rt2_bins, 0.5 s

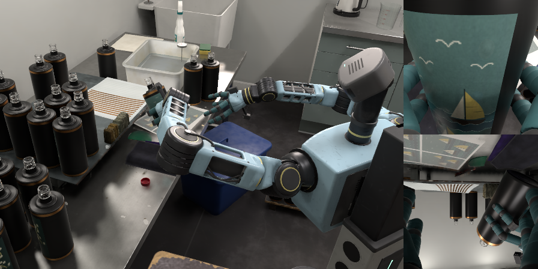R 582 148 154, 52 71 -47, -81 58 0, 112, tips 19 -66 131, 19 66 131, -19 66 131, -19 -66 131. L 614 329 158, 75 -13 -65, 4 -97 24, 73, tips 19 44 131, 19 -46 131, -19 -46 131, -19 45 131. Camera -479 790 885, 72 -41 -57, -47 -88 5

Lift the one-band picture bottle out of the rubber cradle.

0 128 128 128 128 128 128 0 128 128 128 128 128 128 128 128 128 128 128 128 139 99 122 137 77 75 120 128 128 128 128 128 128 128 128 128 128 128 128
